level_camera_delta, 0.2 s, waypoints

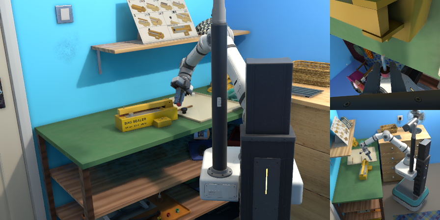R 39 520 1763, -27 68 -68, 68 63 37, 15. Base. Camera 624, -1 30 95, 100 5 0

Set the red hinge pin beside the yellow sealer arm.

R489505503493493499485
